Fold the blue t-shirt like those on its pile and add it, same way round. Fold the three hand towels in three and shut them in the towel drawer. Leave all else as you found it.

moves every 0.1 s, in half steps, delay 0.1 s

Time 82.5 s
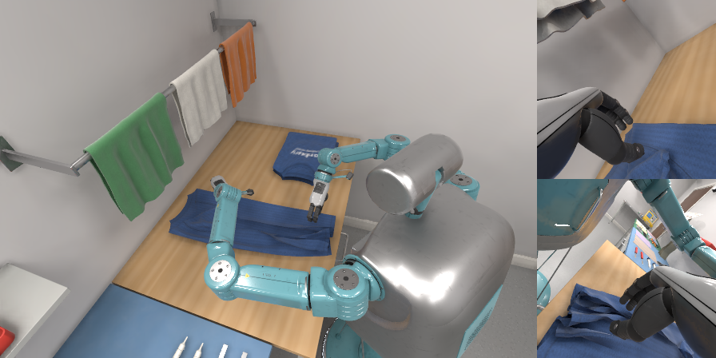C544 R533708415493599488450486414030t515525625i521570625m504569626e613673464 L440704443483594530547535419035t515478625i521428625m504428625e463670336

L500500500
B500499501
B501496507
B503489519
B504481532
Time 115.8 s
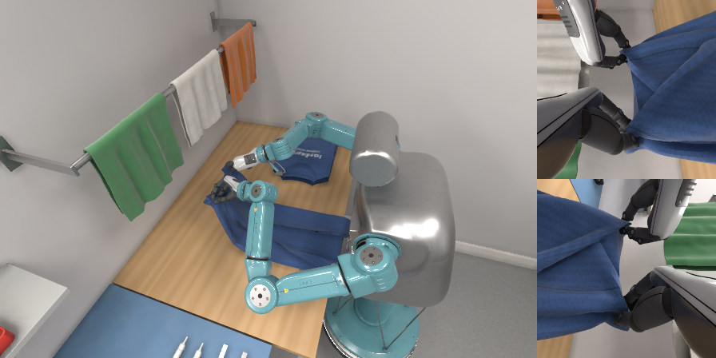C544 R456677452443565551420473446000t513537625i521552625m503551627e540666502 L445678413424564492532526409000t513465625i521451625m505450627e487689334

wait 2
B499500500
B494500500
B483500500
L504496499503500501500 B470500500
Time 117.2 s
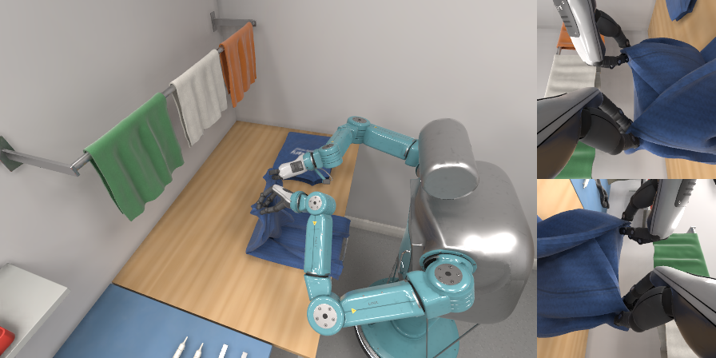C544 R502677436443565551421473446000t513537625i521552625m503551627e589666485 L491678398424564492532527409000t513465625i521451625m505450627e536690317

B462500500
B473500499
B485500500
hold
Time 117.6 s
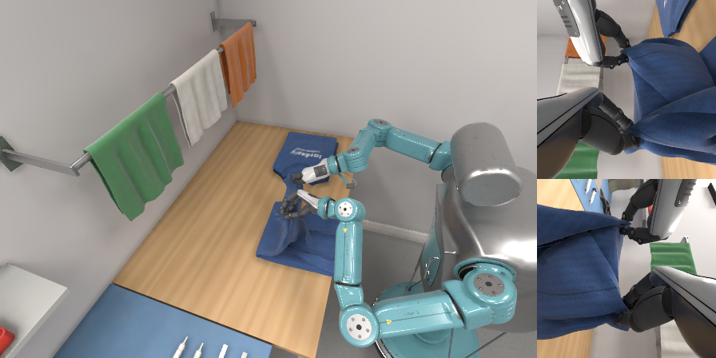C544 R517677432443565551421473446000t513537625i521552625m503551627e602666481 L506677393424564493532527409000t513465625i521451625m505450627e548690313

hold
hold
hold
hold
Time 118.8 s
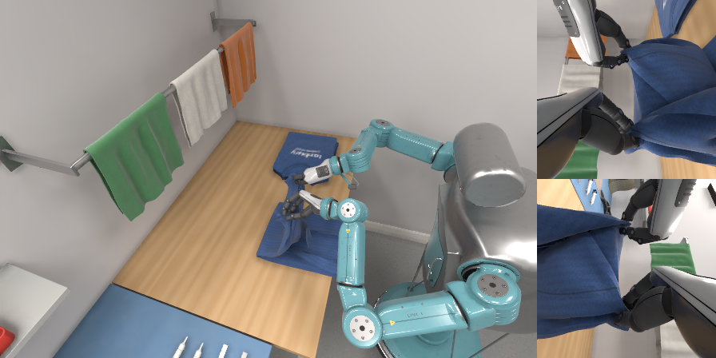C544 R517677431443565550421473446000t513537625i521552625m503551627e601666481 L506678393424564492532527409000t513465625i521451625m505450627e548690313

R521518495503500508500 L521518493503500508500
R523520494503500508500 L523520494503500508500
R525522494503500509500 L525522494503500508500
R527522493501500510500 L527522491501500510500
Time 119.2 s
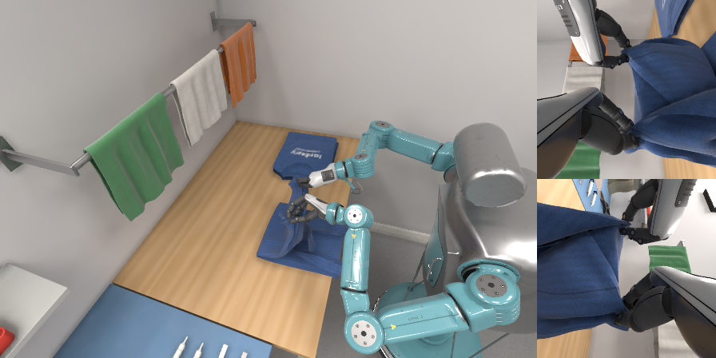C544 R522681430440561552422470445000t513537625i521552625m503551627e603670483 L511682391420560494530531410000t513465625i521451625m505450627e550695309

R529526492501500510500 L528526490501500510500
R531528492504500511500 L529528492503500509500
R531530492504500511500 L531530492504498511500
R533532491504500511500 L533530491502498512500
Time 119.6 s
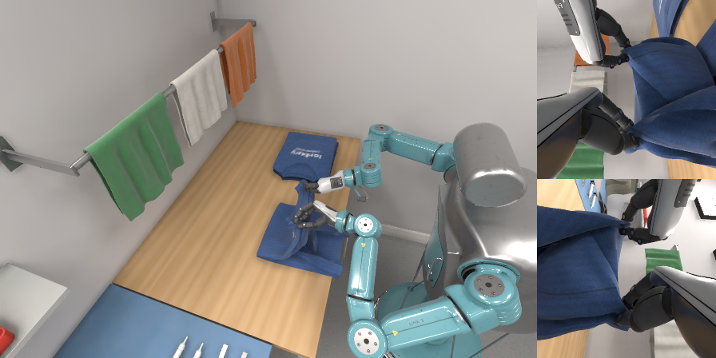C544 R528687428435554553425464444000t513537625i521552625m503551627e605676484 L517687390416554495528535410000t513465625i521451625m505450627e553701306

R535534490504500513500e508526504 L533532491502500512500
R537534490504500513500 L534534488504500513500
R537536490504500513500 L536536488504500513500
R537536490504500513500 L537536490504500511500
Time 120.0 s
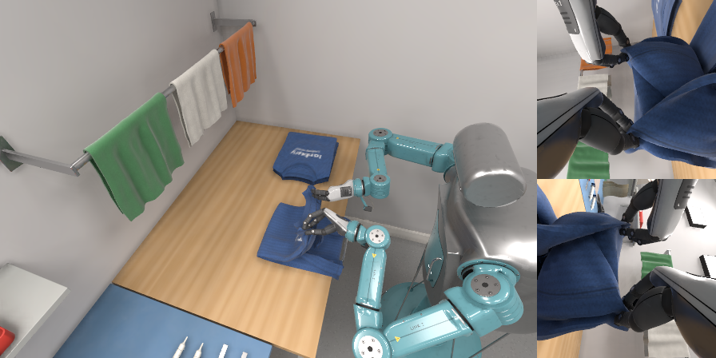C544 R536694426430546554429459443000t513537625i521552625m503551627e607683485 L524694387411546496525540412000t513465625i521451625m505450627e558708302

R539536489504500511500 L537536490502500512500
R539538489504500511500 L536538488503500514500e528526478
R539538489504500511500 L536538488504500513500
R539538489504500511500e508534491 L536538488504500511500
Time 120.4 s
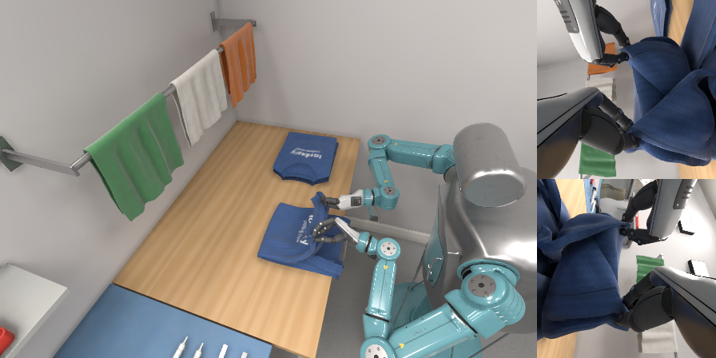C544 R544701424426538555433454441000t513537625i521552625m503551627e609691484 L532701385407537497520544413000t513465625i521451625m505450627e565715297

R537536490504502511500e505532490 L534536488504500511500
R535536490504502511500e507534489 L532536489504500511500
R531538492504500511500e509534490 L528538490502498512500
R527538493504500511500e509532490 L525538494502498512500
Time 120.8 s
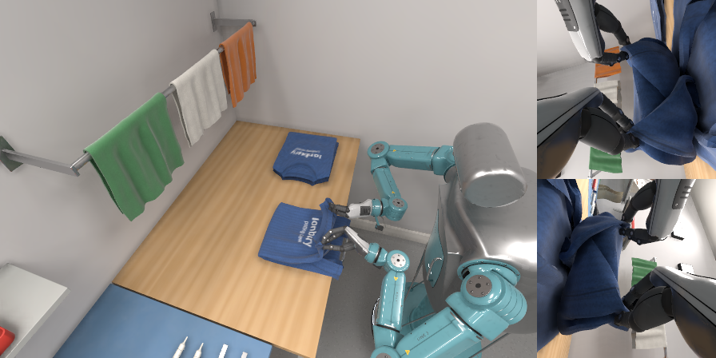C544 R552709422423530556437450440000t513537625i521552625m503551627e611698481 L539709382404529498516548414000t513465625i521451625m505450627e572720293

R523536494503500509500e509528490 L521536495503500509500
R519536494503500508500e509526490 L519536494503502508500
R515536495502500506500 L515536495502500506500
R513534496500500506500e519532494 L511534496502500506500
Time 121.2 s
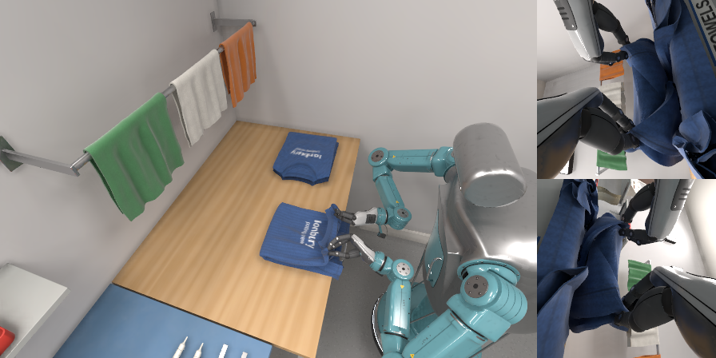C544 R556717420421523557441447439000t513537625i521552625m503551627e613704479 L544717381402522499513551415000t513465625i521451625m505450627e577723290

R510532499502500506500e526536495 L509532497501500504500
R508530499502500506500 L508530497501500504500
R508528497501500504500 L508528497501500504500
R508524497501500502500 L506524498499500504500
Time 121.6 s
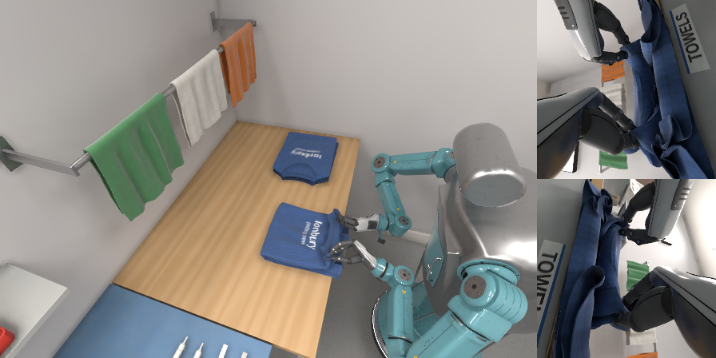C544 R558723420420519557443445438000t513537625i521552625m503551627e617710478 L546723381402519499511553416000t513465625i521451625m505450627e580725289

R504514499501500502500 L504514499
hold
hold
hold
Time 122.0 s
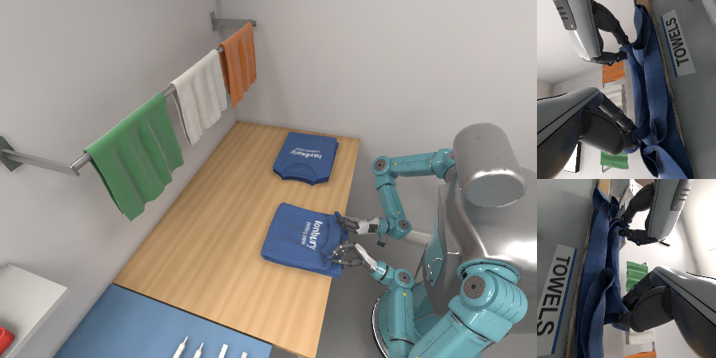C544 R559726419420518557444445438000t513537625i521552625m503551627e617712478 L546726380402517499510552416000t513465625i521451625m505450627e580725289

hold
R499500503 L498500501
L496500499
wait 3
R498502501 L500502500
Re501494497 Le500492500
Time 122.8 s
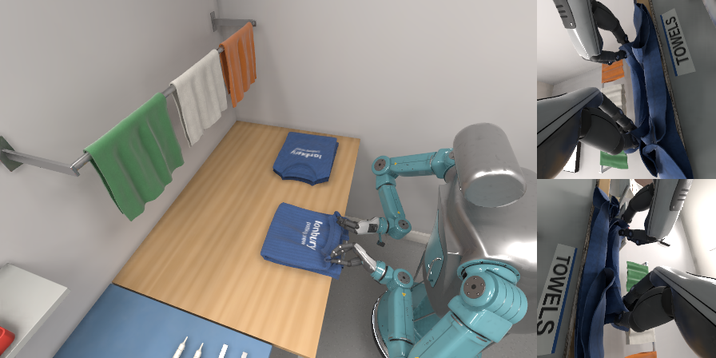C544 R559726420420518557444445438000t513537625i521552625m503551627e617711478 L546726380402517499510552416000t513465625i521451625m505450627e580725289

R500502500e505488496 L500502500e503486501
Re509484495 L500502500e506480500
Re511480494 Le509476501
Re512476492 Le511470501
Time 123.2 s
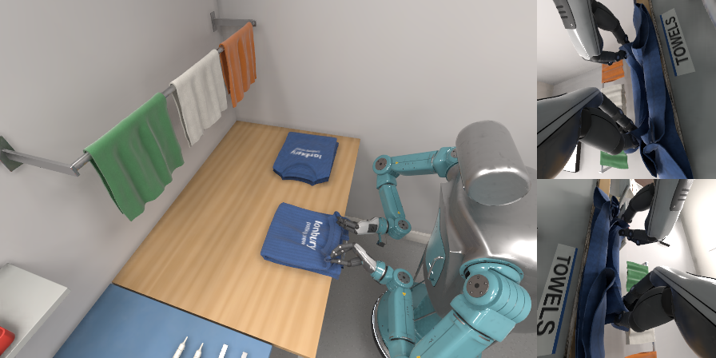C544 R559726419420518557444445438000t513537625i521552625m503551627e618709477 L546726380401517499510552416000t513465625i521451625m505450627e581722289

R500502500e513472489 Le513468502
Re514470487 Le514464504
Re516468486 Le514462504
R500502500e514466485 Le515462506
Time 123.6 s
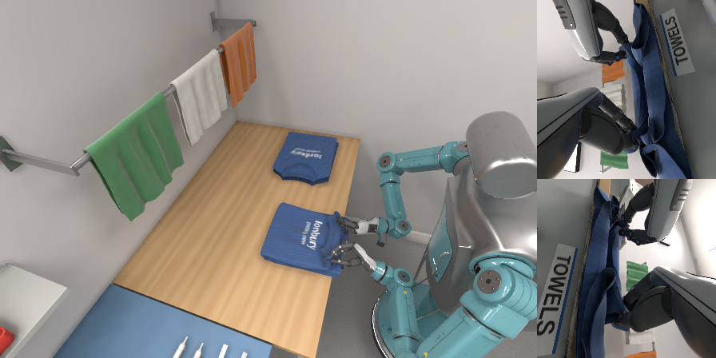C544 R559726420420518557444445438000t513537625i521552625m503551627e622702474 L546726380401517498510553416000t513465625i521451625m505450627e584714290

Re514468485 Le515464508
Re514470485 Le515464508
Re513470483 Le513464508
Re513468481 Le514464510
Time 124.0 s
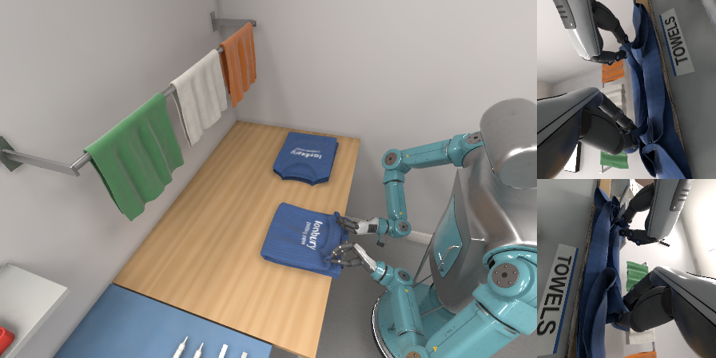C544 R559726420420518557444445438000t513537625i521552625m503551627e625695470 L546726380401517498510553416000t513465625i521451625m505450627e587706291

Re511472484 Le514468510
R500500500e510476486 L500500500e511472509
R500500500e509480489 Le509478508
R500498500e506484492 L500498500e506482506
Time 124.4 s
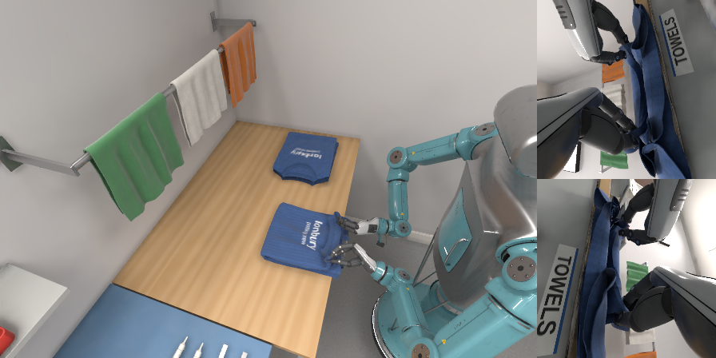C544 R559726420420518557444445438000t513537625i521552625m503551627e627690466 L546726381401517499510553416000t513465625i521451625m505450627e590700294

Re504488494 Le505488503
R500498500
hold
hold
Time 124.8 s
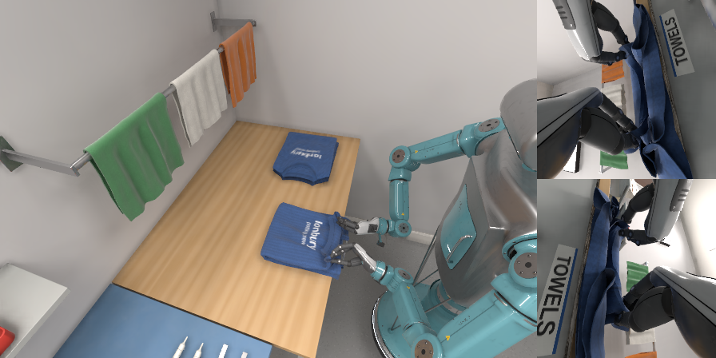C544 R559726419420518557444445438000t513537625i521552625m503551627e627688465 L546726380401517499510552415000t513465625i521451625m505450627e590698294

hold
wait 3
Rt507539480i498478488m502485491 Lt507462481i497523487m501514491
Rt504521491i500493495m501498496 Lt504479492i499508496m500501496
Rt502496499i500512500m501514498 L499500498502500499500t503503498i500487500m500485499
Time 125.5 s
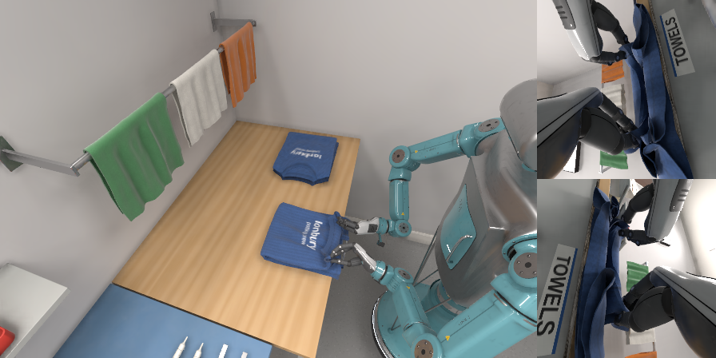C544 R559726419420518557444445438000t513537625i521552625m503551627e627688466 L546726381402517499510552416000t513465625i521450625m503449627e590698294

Rt502484500i500517500m501518499 Lt502514500i500479500m501481500
Rt502480500i499519500m501516499 L500500500500500500500t502518500i499478499m501481499
Rt501485500m500511500 Lt500514500i499485499m500489499
Rt500495499i500505500m500504499 Lt500505500i500496500m500496500
